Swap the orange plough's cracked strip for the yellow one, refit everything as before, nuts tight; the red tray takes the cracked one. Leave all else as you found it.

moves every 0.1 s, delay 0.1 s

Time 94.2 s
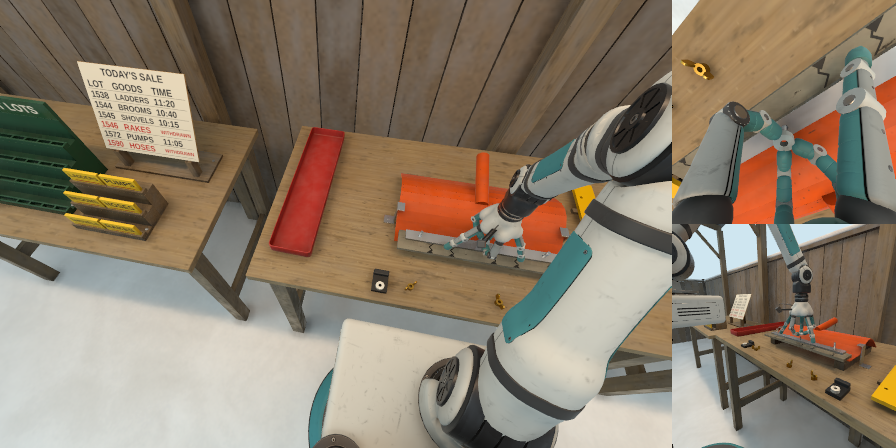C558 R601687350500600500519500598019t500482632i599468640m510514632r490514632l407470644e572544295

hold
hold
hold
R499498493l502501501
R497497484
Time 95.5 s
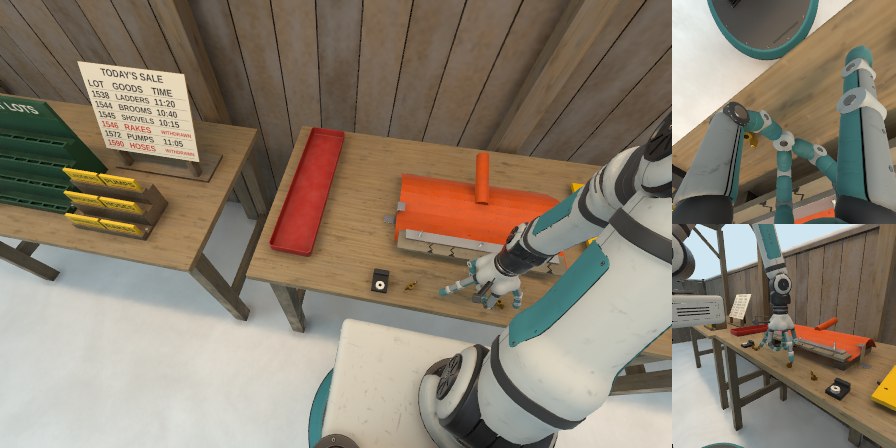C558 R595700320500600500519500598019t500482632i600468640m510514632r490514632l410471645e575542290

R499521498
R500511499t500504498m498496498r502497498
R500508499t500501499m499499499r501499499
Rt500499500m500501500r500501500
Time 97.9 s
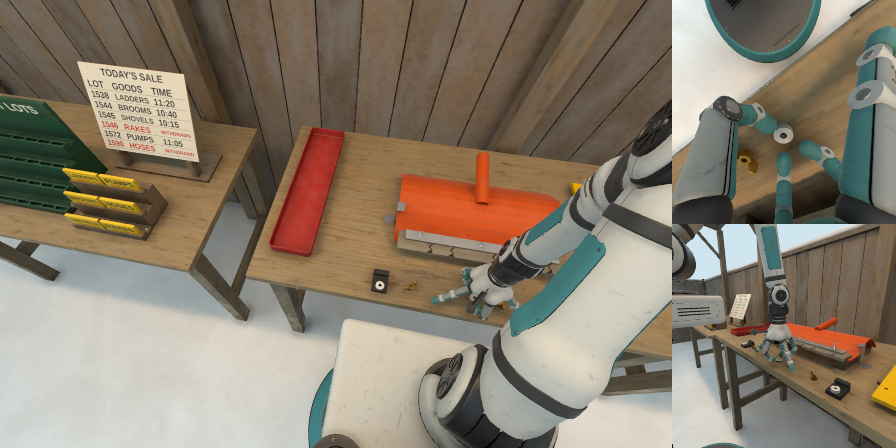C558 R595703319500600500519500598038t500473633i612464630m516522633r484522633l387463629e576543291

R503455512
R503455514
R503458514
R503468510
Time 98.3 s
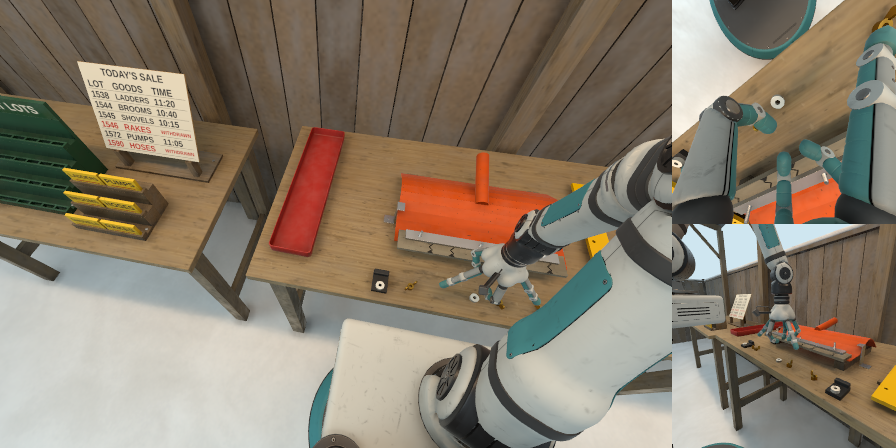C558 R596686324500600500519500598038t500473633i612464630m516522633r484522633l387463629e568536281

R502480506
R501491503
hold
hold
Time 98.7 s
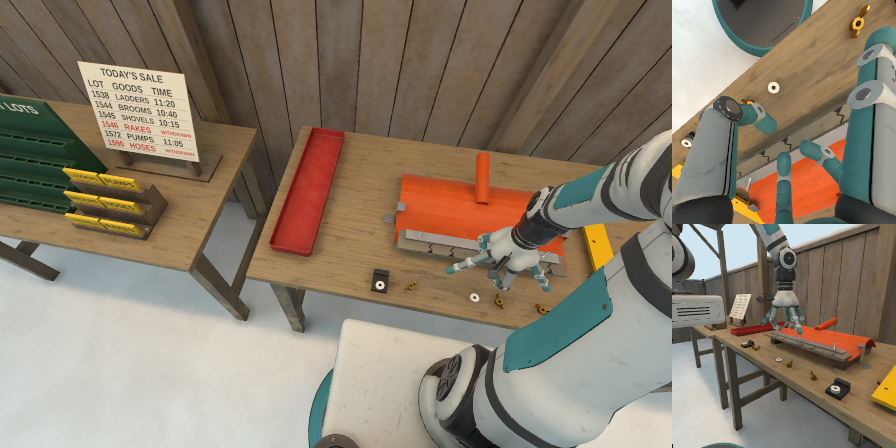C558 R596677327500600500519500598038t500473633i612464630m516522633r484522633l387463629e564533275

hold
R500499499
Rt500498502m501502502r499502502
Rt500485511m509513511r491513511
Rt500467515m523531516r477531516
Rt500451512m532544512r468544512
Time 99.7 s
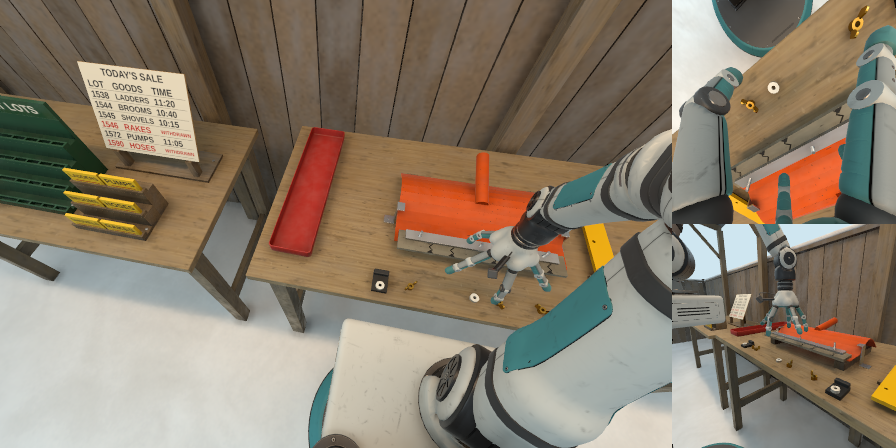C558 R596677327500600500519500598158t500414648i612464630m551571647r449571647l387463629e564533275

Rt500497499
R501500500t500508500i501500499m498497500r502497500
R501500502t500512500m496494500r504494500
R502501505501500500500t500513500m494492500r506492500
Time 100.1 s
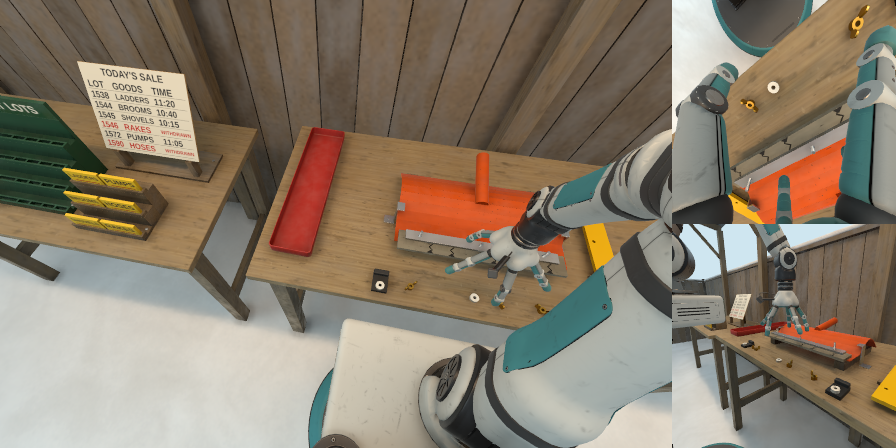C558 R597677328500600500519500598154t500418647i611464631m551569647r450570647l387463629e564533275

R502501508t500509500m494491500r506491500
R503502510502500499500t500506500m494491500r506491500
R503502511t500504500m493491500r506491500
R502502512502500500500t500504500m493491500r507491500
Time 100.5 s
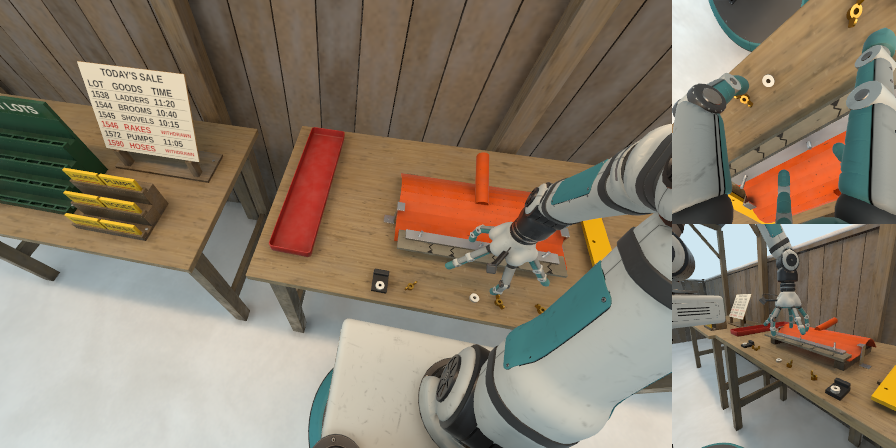C558 R597678332501600502519498598132t500427647i611464631m544560647r456560647l387463629e565534277

R502502512502500500500t500505500m493491500r507491500
R503502511502500500500t500506500m493491500r507491500
R503502511502500500500t500507500m493491500r507491500
R503502511502500499500t500508500m493491500r507491500
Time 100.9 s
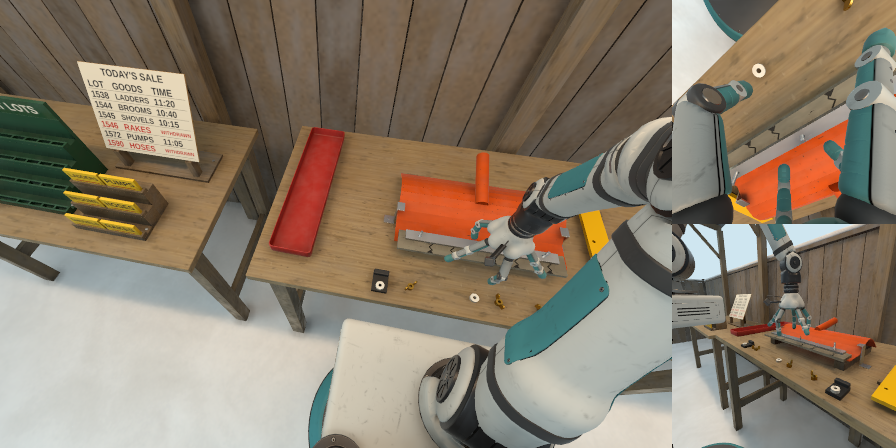C558 R598679337501600504519495598111t500433647i611464631m536550647r464550647l387463629e566535280

R503502511502500499500t500508500m493490500r507490500
R503502511502500500500t500508500m494491500r507490500
R503502512502500500500t500508500m497496500r503496500
R502501511502500500500t500509500m497496500r503496500
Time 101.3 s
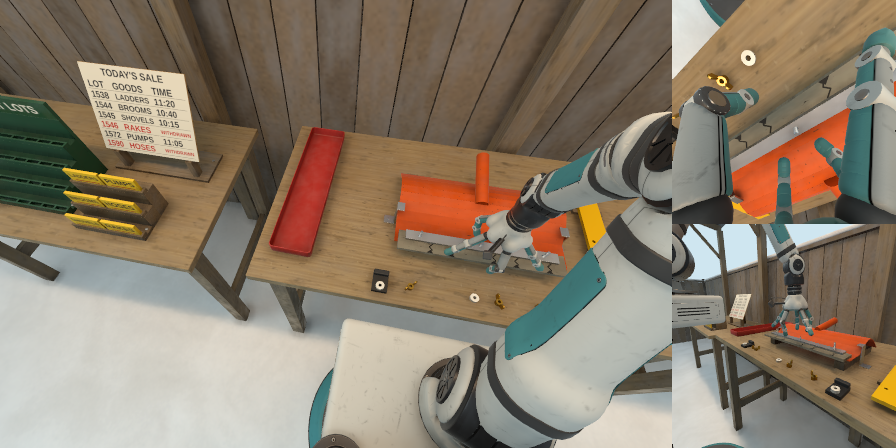C558 R600680343501600507519492598085t500444647i611464631m528539647r472538647l387463629e568537284

R502501510502500500500t500510500
R502501508502500499500t500501500
R502501506t500504499i501500499m497495499r503495499l501501501
R501500503501500500500t500502500i502499498m500499500r500499500l500501500
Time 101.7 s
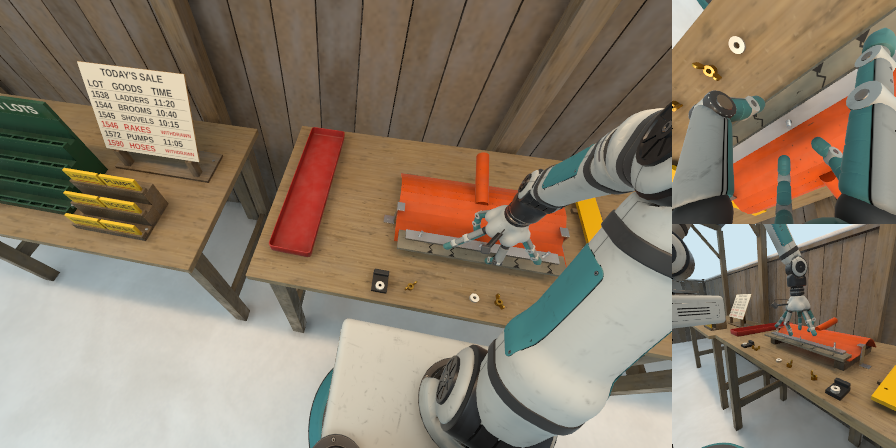C558 R601681347502600509519490598078t500450647i611464631m526537647r474537647l387463629e569538286

Rt500503500m499499500r501499500
Rt500506499i501500499m498497499r502497499l502500502
Rt500502500i502499498m501502500r499502500l499499499
Rm501502500r499502500
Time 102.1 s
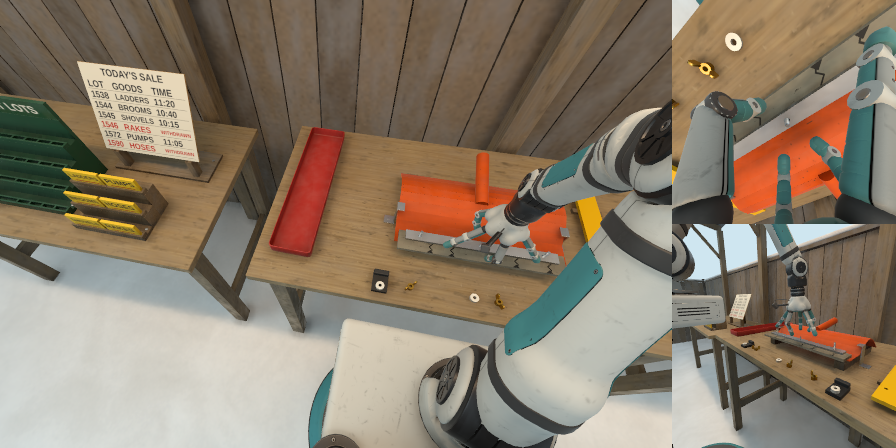C558 R601681348502599510519490598070t500455646i611464631m525534646r475534646l388464630e569539287

Rl499500499
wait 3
Rl498499498
hold
hold
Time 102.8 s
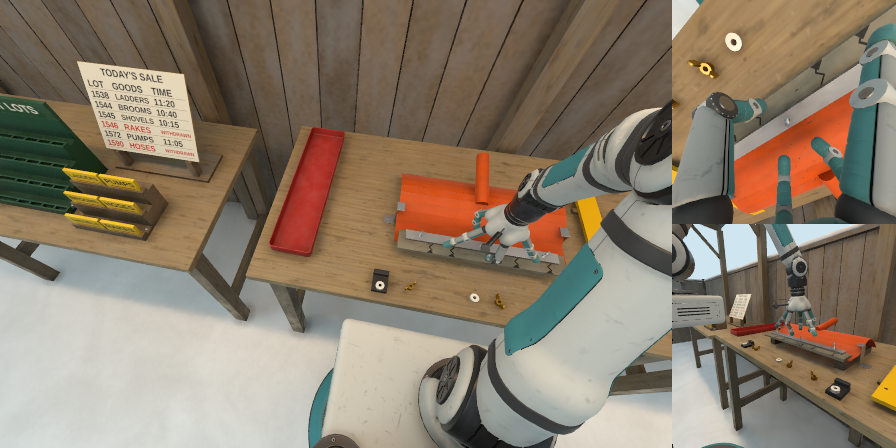C558 R601681348502599510519490598074t500455647i613463629m526536646r474536647l388464630e569539287

R500504500l499500499
R500510500
R500517500500499500500
R500521499
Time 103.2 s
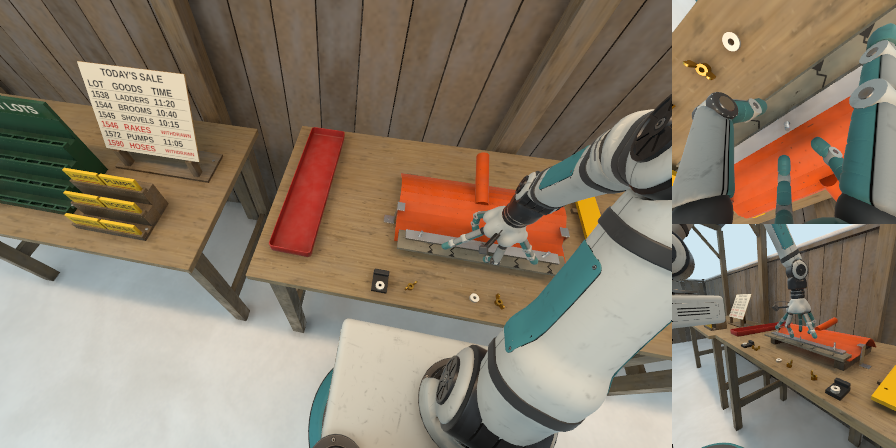C558 R601684348502599510519490598074t500455647i613463629m526536646r474536647l388464630e570540289

R500522499l498499498
R500519499
R500513499l498499498
R500507498l500500499
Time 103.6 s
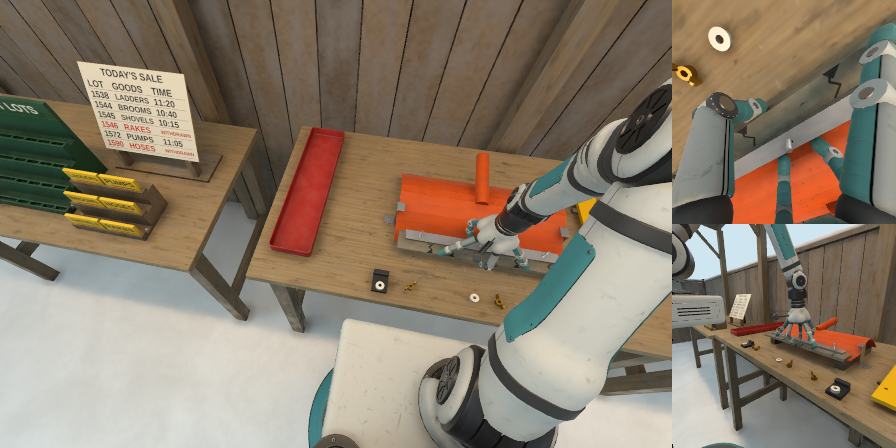C558 R600694348502600510519490598074t500455647i613463629m526536646r474536647l387463629e573544295

R500503499
hold
hold
Rt500502500m499499500r501499500
Rt500505500m497496500r503496500
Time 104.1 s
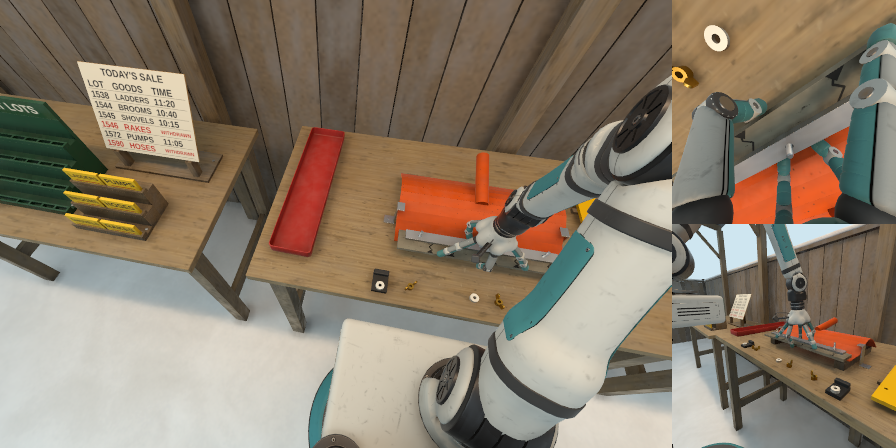C558 R601695349502599510519489598074t500455647i613463629m526536646r474536646l388464629e574545296

hold
Rt500499500
R500501498m497496500r503496500
hold
Rm497497500r503496500
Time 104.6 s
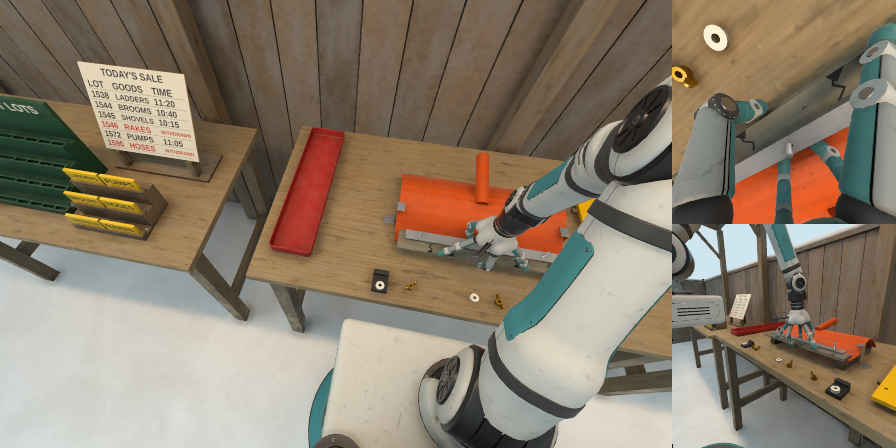C558 R601695349502599511519489598067t500455647i613463629m523532646r477532646l388464629e574545296

Rt500501500m497497500
Rm497496500r503496500
Rm500501500
Rt500505499m498497499r502497499
Rt500514496i497501503m493491496r507491496l501500502
Rt500522492i494502505m488484493r511485493l504501504
Rt500523491i492503507m488483492r512483492l506502505
R500500498m489483493r511483493l506502505
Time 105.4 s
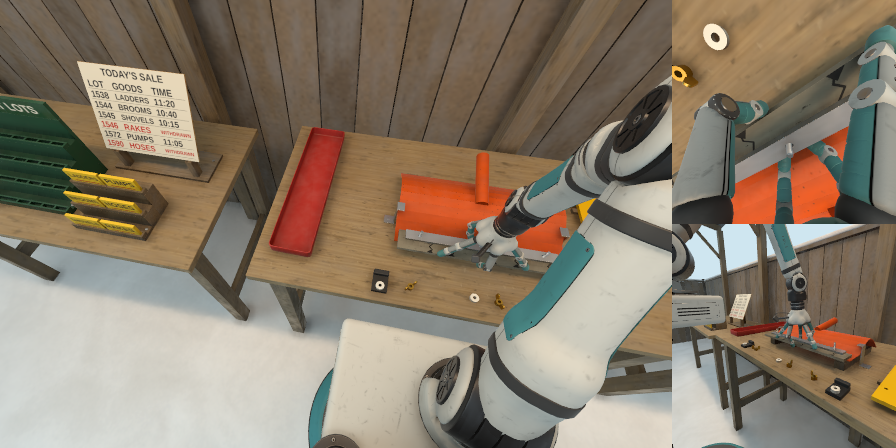C558 R601695349502599511518489598061t500458646i610464631m521530646r479530646l389464631e574545296

R500498498t500522492i494502505r511483493l506502505
R500494498m490483493r510483493l506502505
R500489498i494502505
R500485499i494502505l506502505
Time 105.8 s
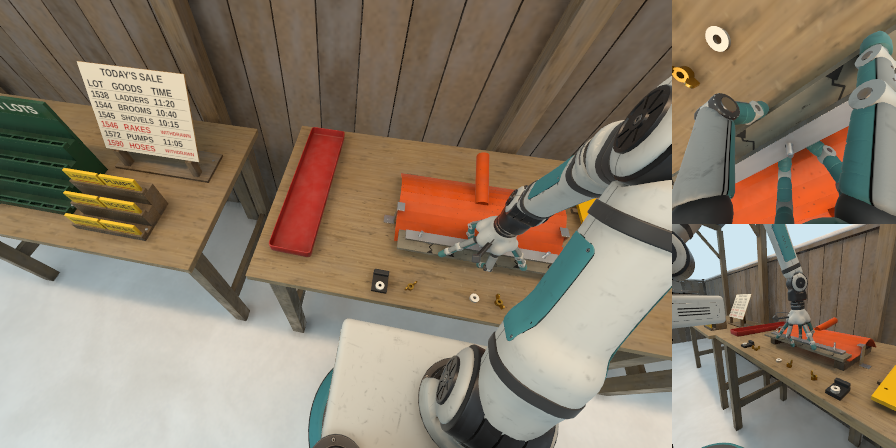C558 R600694348502599510519490598060t500458646i609464633m520530646r480529646l392465633e574544295

R500484499
R500483499
R500483499i494502505m491483493r509483493l506502505
R500484499
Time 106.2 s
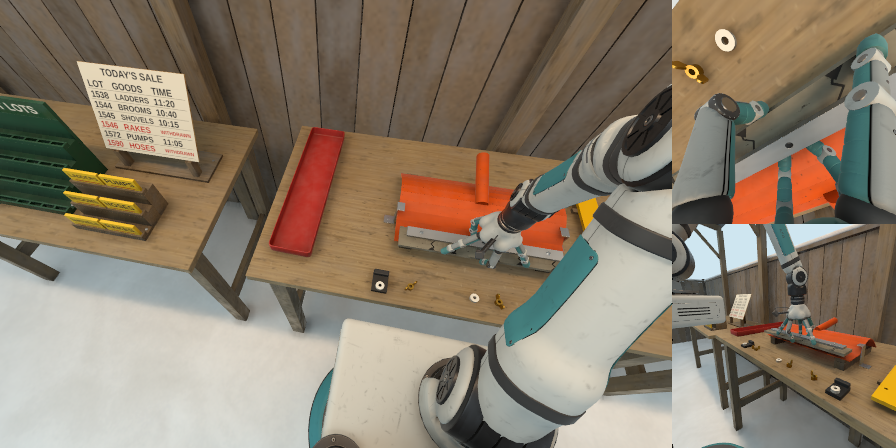C558 R600688348502599510519490598060t500458646i607465635m520530646r480529646l393465635e572542291

R500485499i493503505l506502505
R501485499
R501487499
R500490499
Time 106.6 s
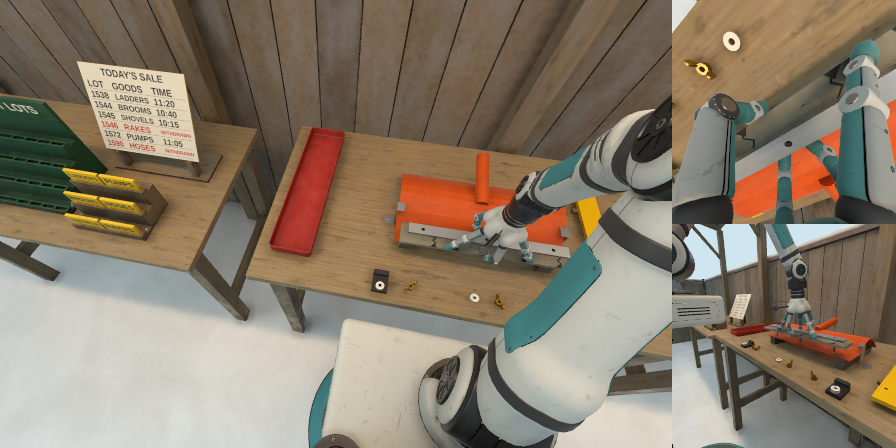C558 R601682348502599510519490598060t500458646i602467638m520529646r480529646l395466636e569539288

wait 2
Rm492482493r508482493l505502504
hold
R500497500
R496495502500498500500
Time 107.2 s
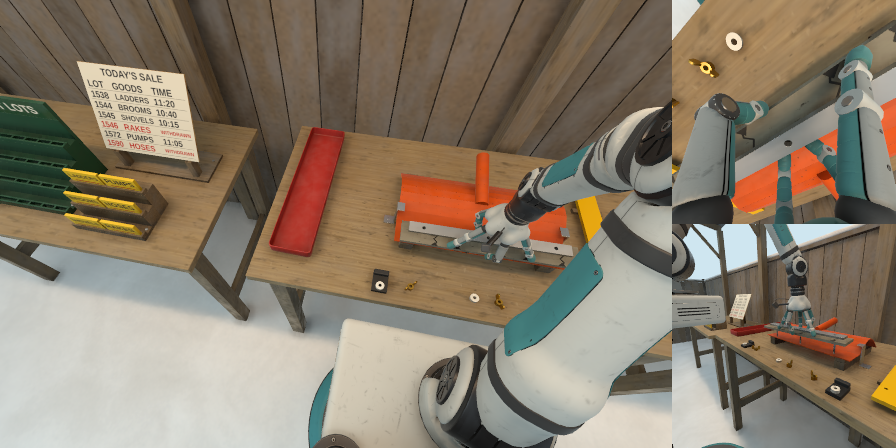C558 R600680348502599510519490598059t500458646i600468640m520529646r480529646l396466637e569538286

R489492505500496500500
R475488512500492500500
R463486519500487500500
R455486523499484500500
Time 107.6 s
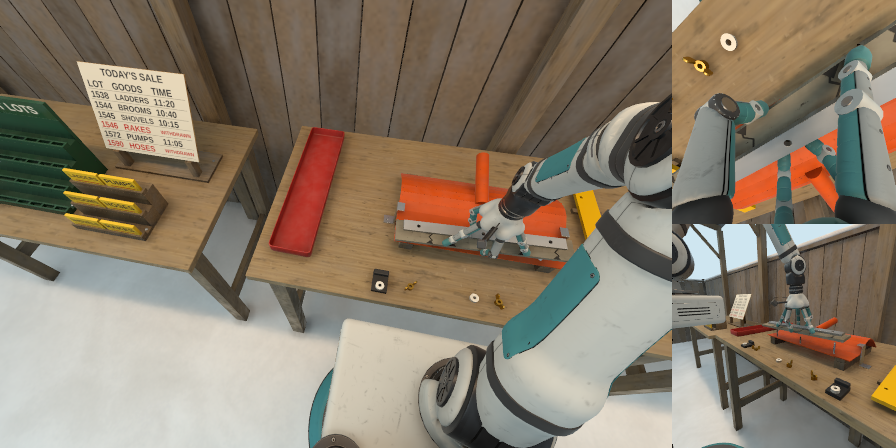C558 R595678351501600510512490599059t500458646i599468640m520529646r480528646l397466637e566537286

R451486525499482500500
R450487526499481500500
R450488526500482500500
R450491527500482501500
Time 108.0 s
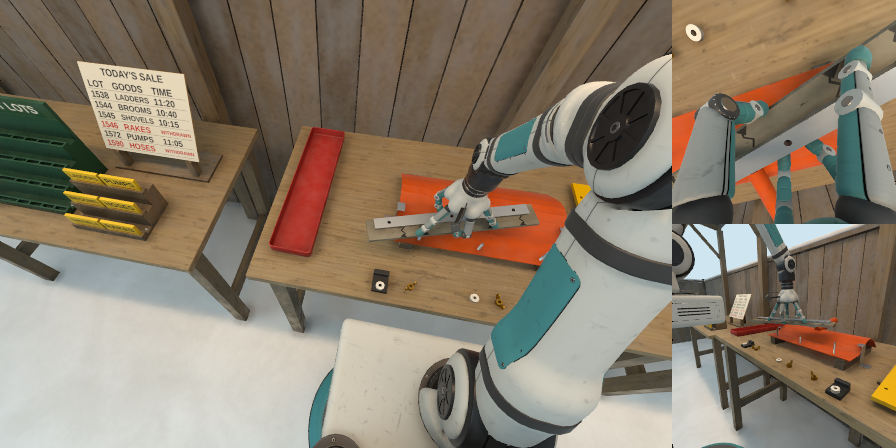C558 R574673362500600508485492599059t500458646i599468640m520529646r480528646l397466637e558537288

R450495526500482501500t500523491m493482492r508482492
R450500526500482501500
R450503526500481501500
R451507526500481501500
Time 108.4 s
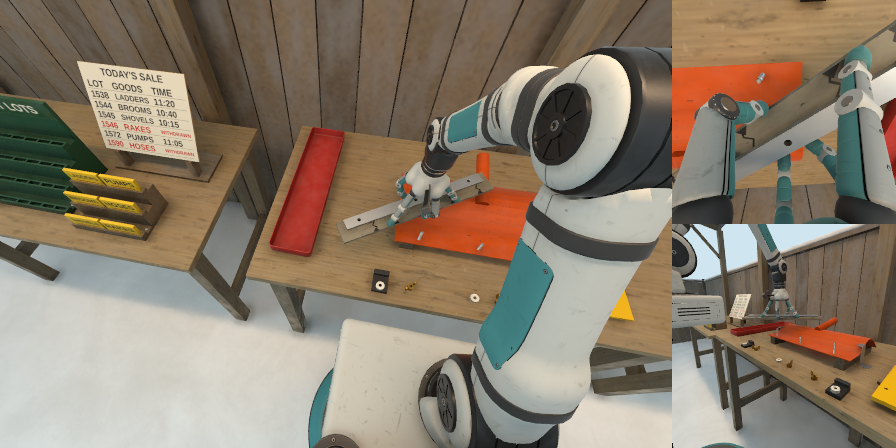C558 R551671375498600507459493591059t500458646i599468640m520529646r480528646l397466637e551540295

R452509526500482501500
R451510526500482501500
R451510526501482501500
R452511525501483501500
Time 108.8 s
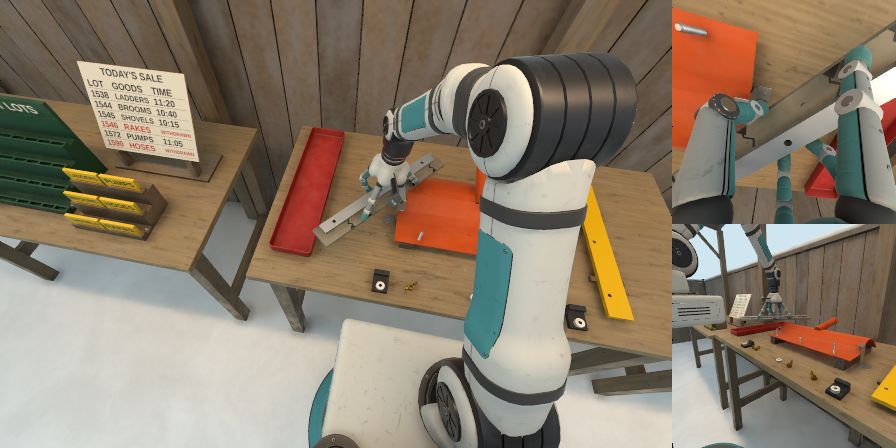C558 R529676387496600505435493576059t500458646i599468640m521529646r480528646l397466637e543548306

R452512525501483502500
R452513525500482502500
R452514526501482501500
R452514526501483501500
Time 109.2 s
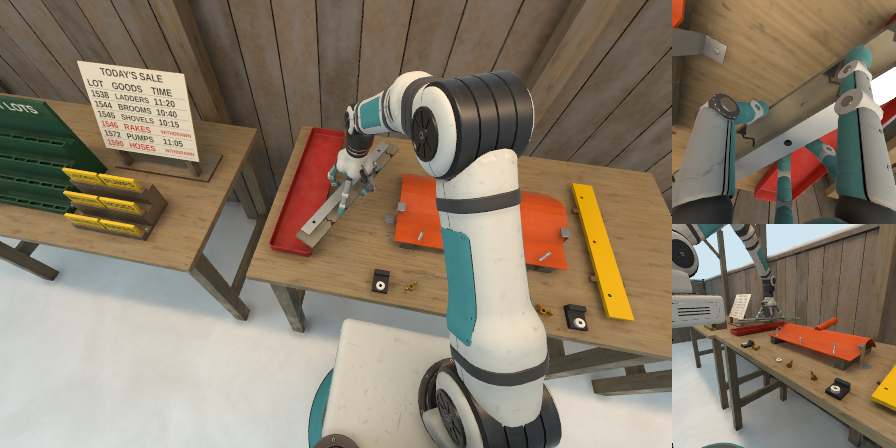C558 R507683398493600503417492555059t500458646i599468640m521529646r480528646l397466637e533559316

R453513525501483501500
R455513524502483502500m494482492r507482492
R458511522502484502500
R469507516501489501500
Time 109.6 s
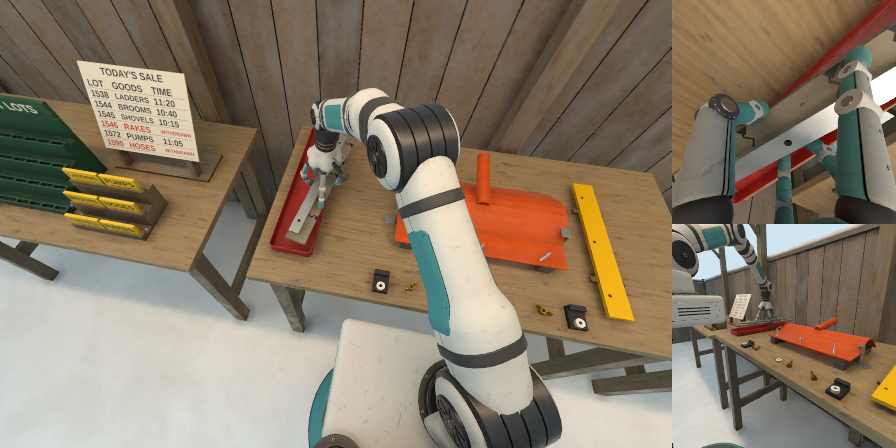C558 R486690410491600502405491531059t500458646i599468640m521529646r480528646l397466637e523576325

R481503510501493501500
R492500504
hold
R501497500
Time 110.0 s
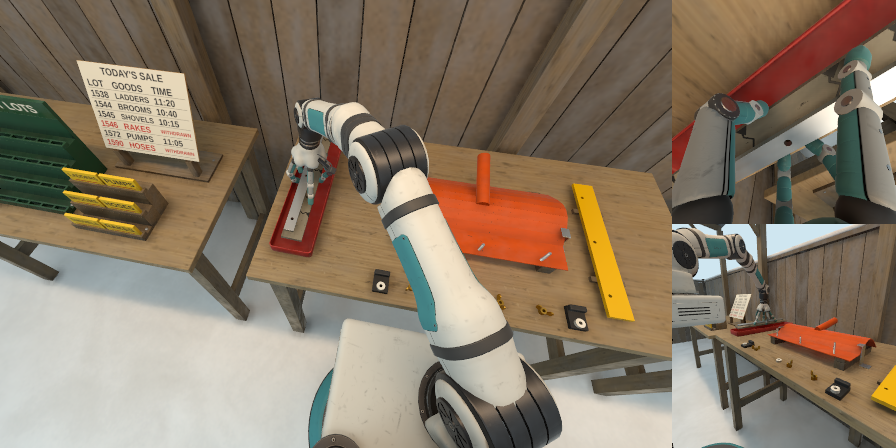C558 R476693415490599502402490519059t500457646i599468640m521529646r480528646l397466637e519587328

hold
R501497499
hold
Rm494481492r506482492
hold
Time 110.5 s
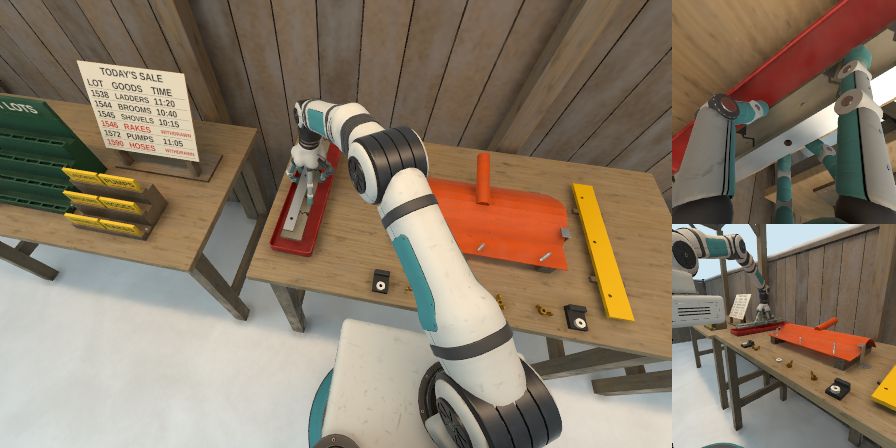C558 R476693415490599502402490519059t500457646i599468640m521528646r480528646l397466637e518587328

hold
R502496498
hold
hold
hold
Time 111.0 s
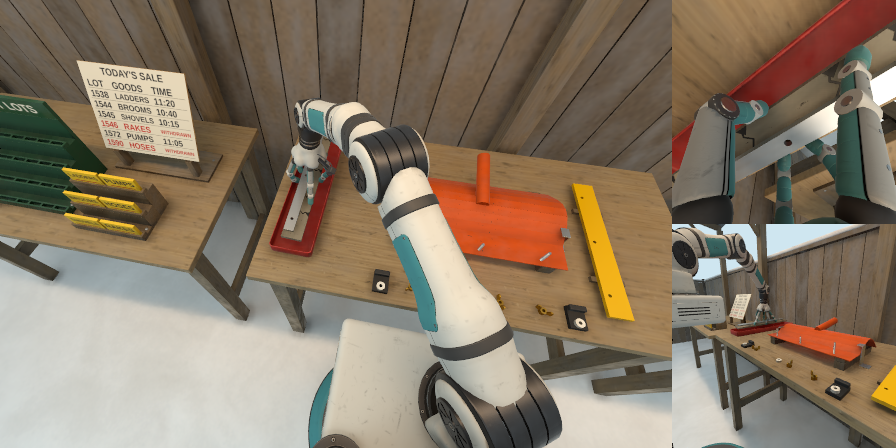C558 R476693415490599502402489519059t500457646i599467640m521528646r480528646l397466637e519587328

R503501498500499499500
R505506497499499498500
R504513497499500498500
R502517498m495481492r505481493
R501517499500500499500
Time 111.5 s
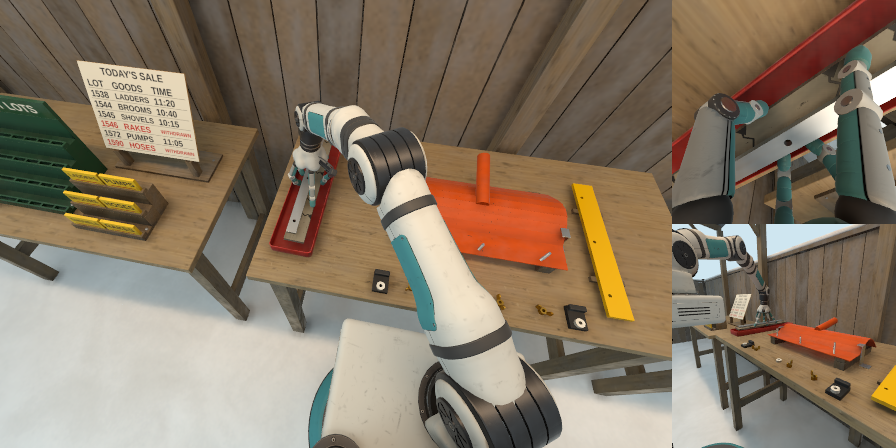C558 R477697415492600501402492519059t500457646i599467640m521528646r480528646l397466637e518589329

R502514499
R501509498
R501505498t500518494i501500500m494487495r506487495l501500501
Rt500506499m499495499r501495499
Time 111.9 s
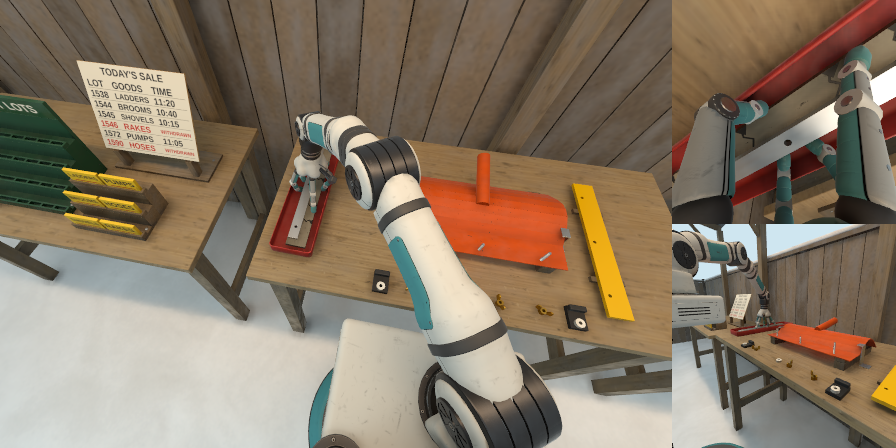C558 R478704414493600501402493519059t500457646i599467640m521528646r479528646l397466638e517594330

Rt500499500m501500500r499500500l499500500
R501501499i501500500m501500500r499500500
Rt500499500i502499499m501500500r499500500
Rt500499500r499500499
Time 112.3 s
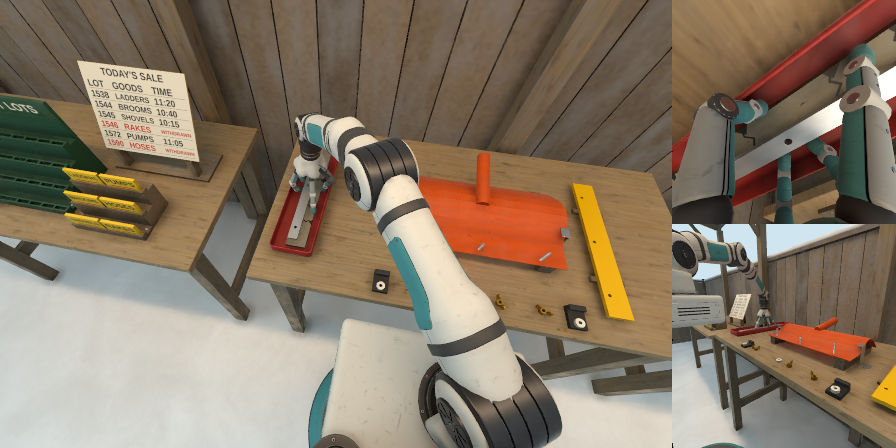C558 R477705415494600501402494519063t500456646i601467639m522530647r479530647l397466638e517595331

Rt500497500i500499500m501501499r498501499l501500501
Ri497501502
Rt500496500m502501499l501500501
Ri498501501m501501500l500499500
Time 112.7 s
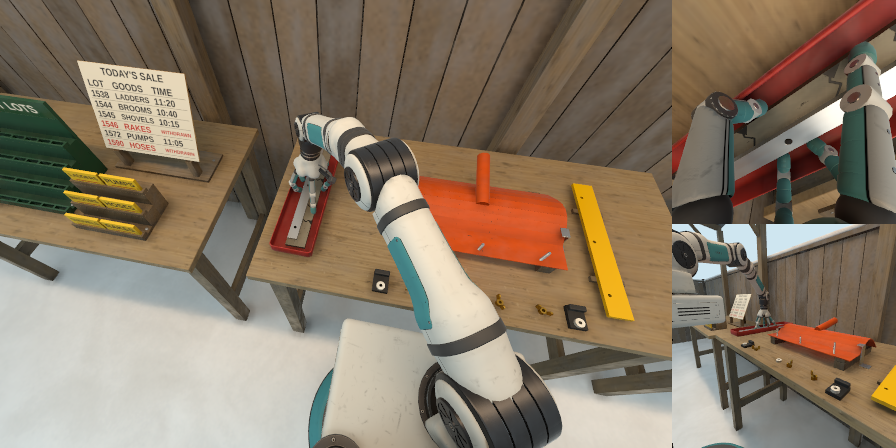C558 R477705415493600501402493519065t500455646i601467639m523531646r477531646l397466638e517595331

Ri498501501l499500500
Rt500496501
Ri498501502
Rt500496501
Rt500496501i497501502r501500500l501500501
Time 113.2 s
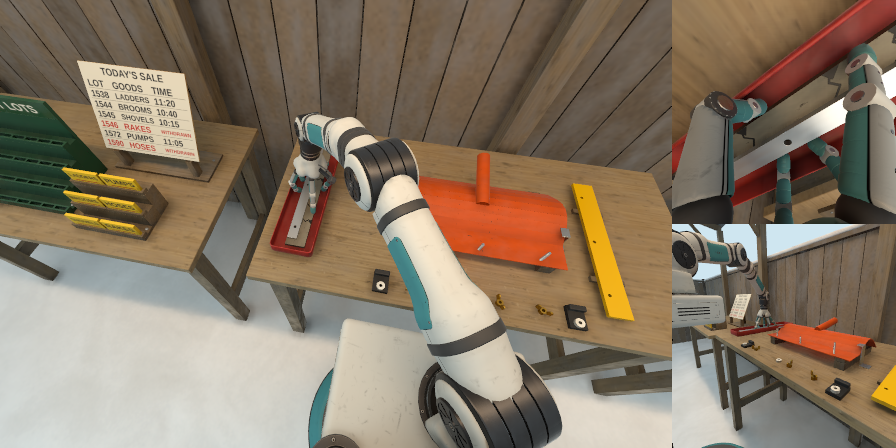C558 R477705415493600501402493519067t500454646i601467639m523531646r477531646l397466637e517595331

R502500498t500496501l502500502
R502495498i496501502l501500501
R502489498l500499500
R503478498i497500502l499500499
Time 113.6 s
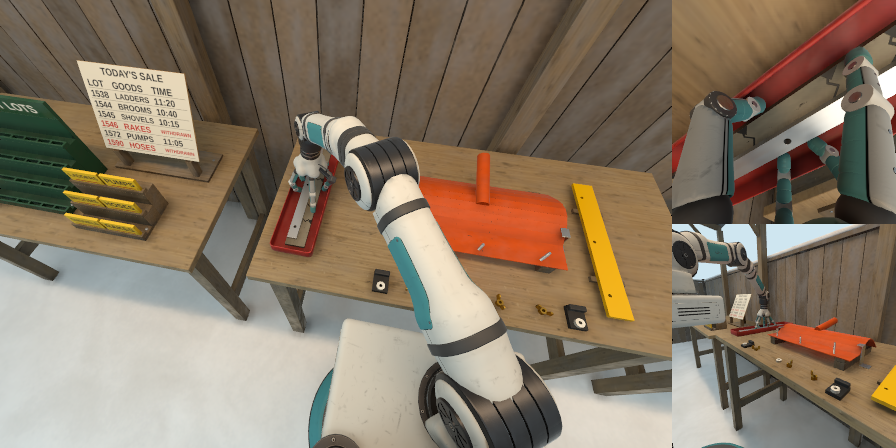C558 R478703415493600501402493519069t500451647i597468642m523532646r478531646l397466638e517593330

R505470498t500502499i501499500r499501500l498500499
R515470495t500504500i508498495m502503501r497504501l495499496
R527475492t500503500i511497492m503505501r496505501l492498494
R541480489t500502500i511497491l492497493
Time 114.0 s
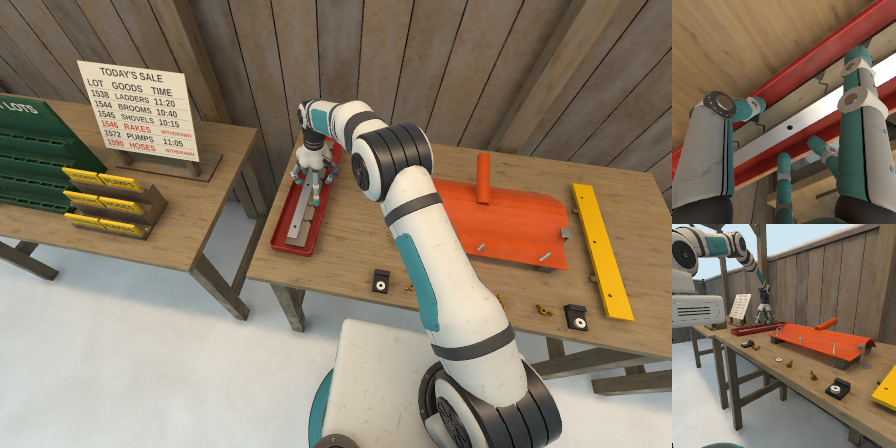C558 R484691413493600501402493519071t500454647i602467638m525533647r476534646l394465635e522582327

R551485487t500501500i508497493
R556488486i507498494l496499496
R557488485i507498494l497499497
R557488484i506498494
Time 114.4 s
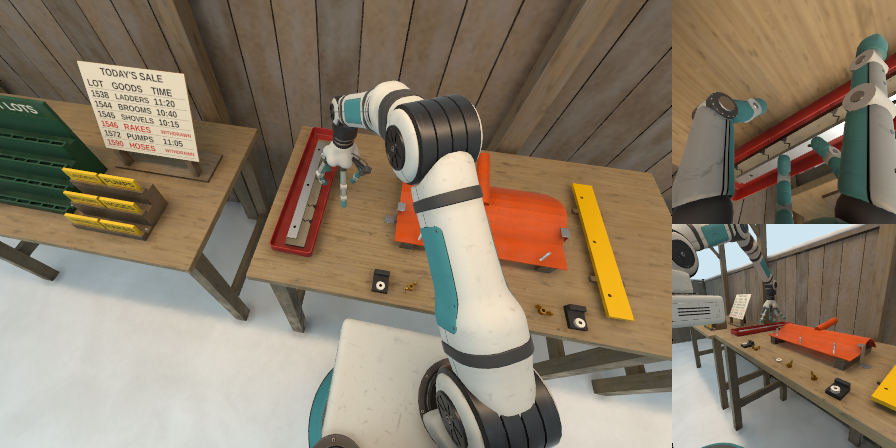C558 R507685408493600501402492519074t500455647i610464632m526536647r474536647l390464632e533568323

R556488485i503499497l496499496
R556489485
R557489485i503499497l497499497
R557488485l497499497
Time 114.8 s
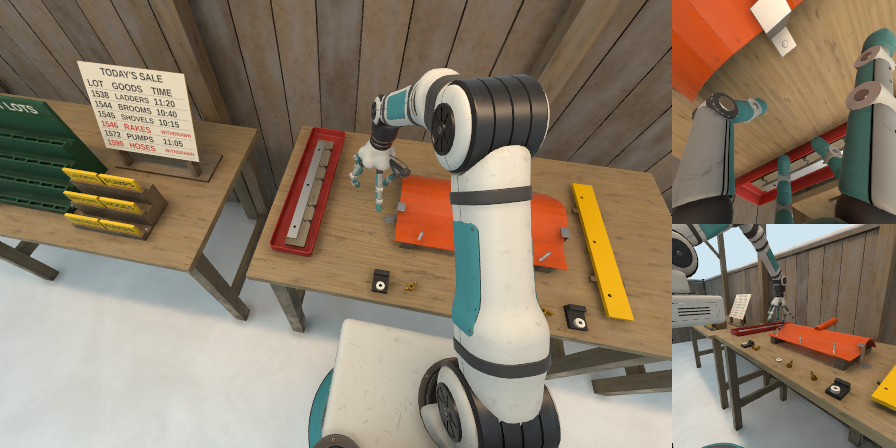C558 R532681401492600501402492519074t500455647i611464631m526536647r474536647l389464631e544559318

R557488486500500499500
R556488486
R556488485
R557489485
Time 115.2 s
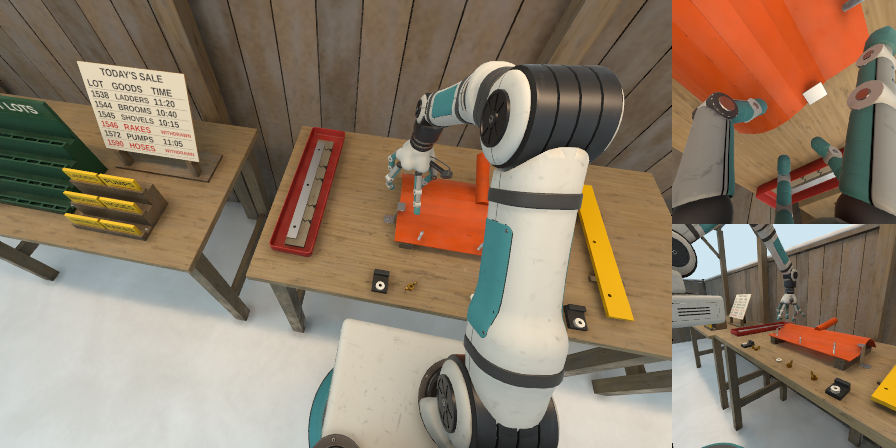C558 R553677396493600501402493519074t500455647i612464630m526536647r474536647l388464630e552554314

R557489485
R556488485
R556489485
R557490485
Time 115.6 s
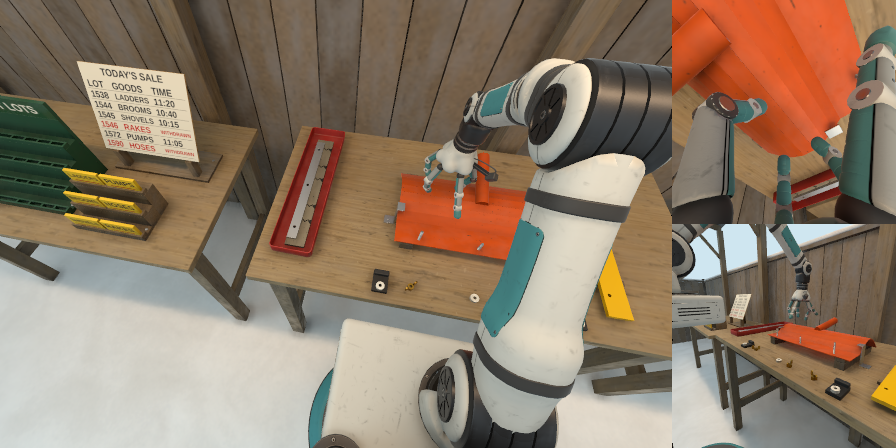C558 R578672390493600501402493519074t500455647i612464630m526536647r474536647l388464630e562551308

R557492485
R557496485
R557500485
R557503486
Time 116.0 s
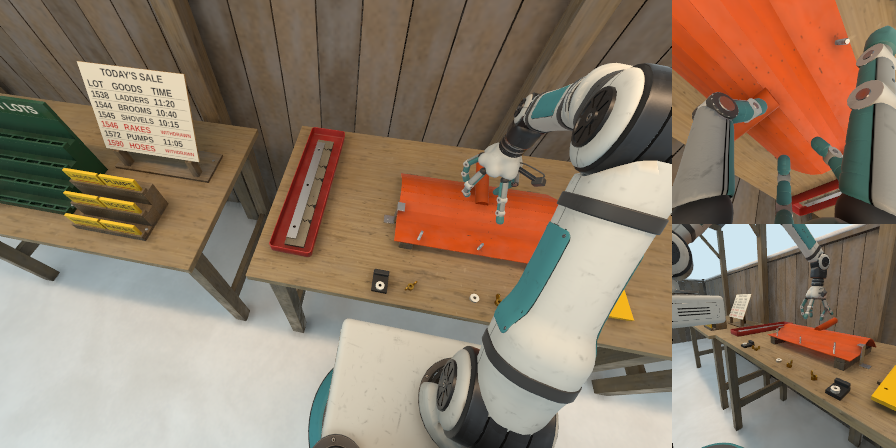C558 R603670384493600501402493519074t500455647i612464630m526536647r474536647l388464630e572551305

R556506485500500499500
R556507485
R556507485
R556508485500501499500
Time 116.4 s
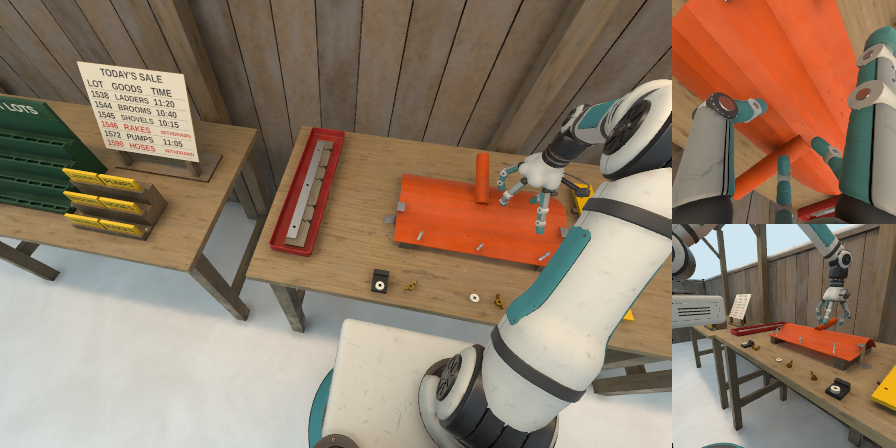C558 R628672378493600501402493519074t500455647i612464630m526536647r474536647l388464630e583555305

R556509485
R556509486500500499500
R556509486
R556509485500500499500
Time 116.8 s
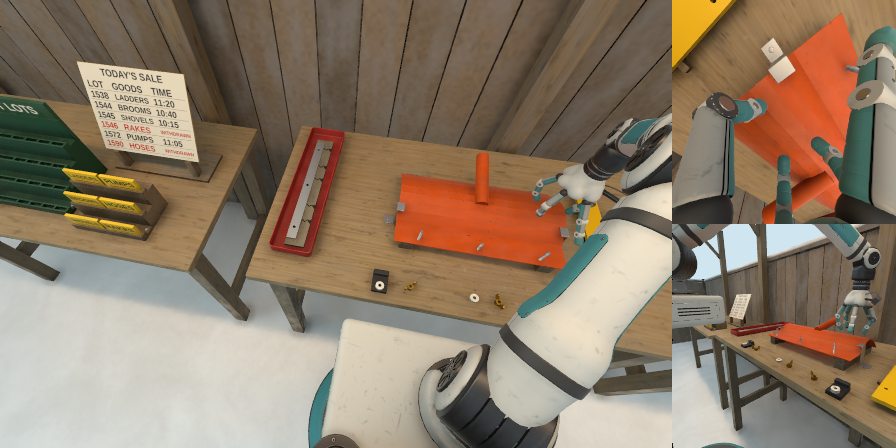C558 R656677371493600501402493519074t500455647i612464630m526536647r474536647l388464630e599566304

R555509485
R554512486
R552515486
R546522487
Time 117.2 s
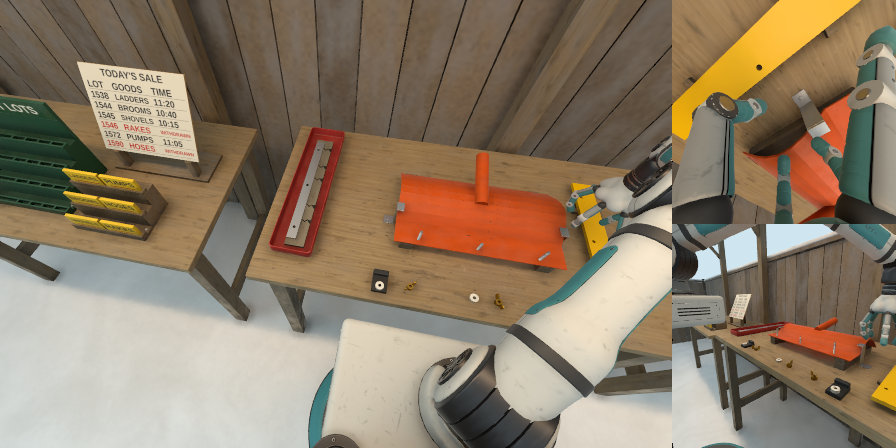C558 R681683365494600501402494519074t500455647i612464630m526536647r474536647l388464630e612582304

R538526490
R525523493
R513516496
R505507498
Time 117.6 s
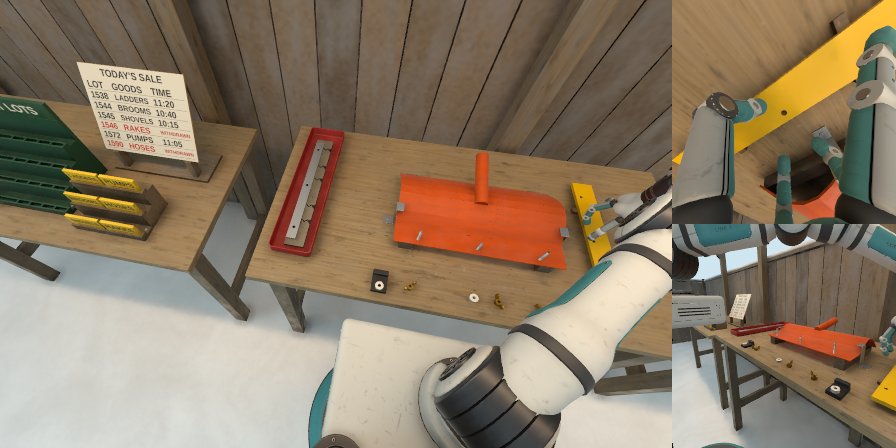C558 R693693361494600501402494519074t500455647i612464630m526536647r474536647l388464630e618598303

hold
R500499499500500499500
hold
hold
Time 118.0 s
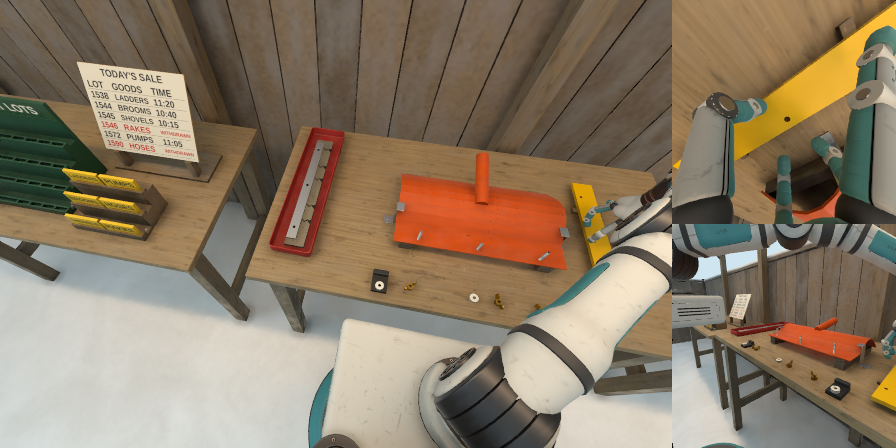C558 R694694361494600501402494519074t500455647i612464630m526536647r474536647l388464630e619599303

hold
hold
R498498499
R496499500
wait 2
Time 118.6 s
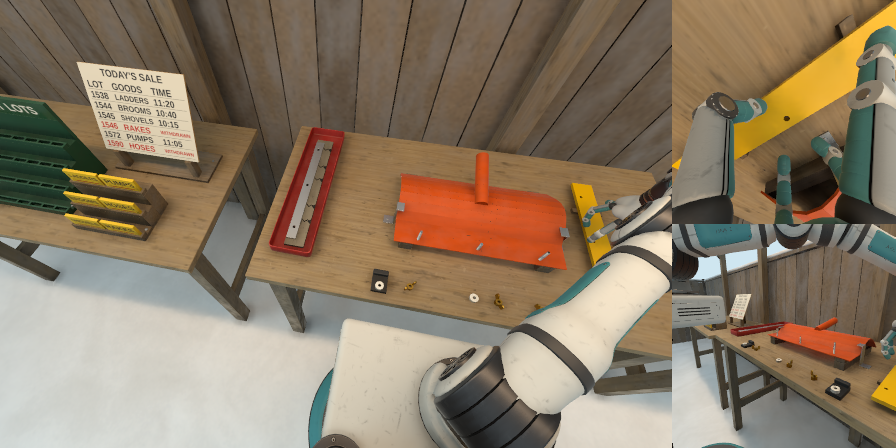C558 R693694362495600501402495519074t500455647i612464630m526536647r474536647l388464630e619599303

hold
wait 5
R502502496
R504506494
R504515495
